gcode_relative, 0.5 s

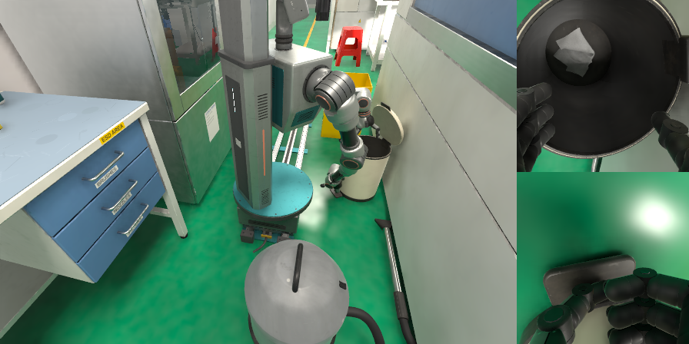R 452 -68 31, 36 15 -92, 24 94 24, 0, tips 0 0 143, 23 11 108, 0 11 108, -23 11 108. L 572 -104 400, 21 -19 -96, 74 -61 28, 99, tips 0 59 145, 23 -58 147, 0 -58 147, -23 -57 147. Base. Camera -556 -813 1165, 39 67 -64, 85 -53 -4

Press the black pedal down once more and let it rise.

T1 G91 G1 X0.0 Y0.0 Z0.0 A0.0 B0.0 C0.0 S16.2
T1 M100 (thumb) 0.0 0.4 0.5
T2 G91 G1 X-48.3 Y64.3 Z57.4 A0.0 B0.0 C0.0 S100.2
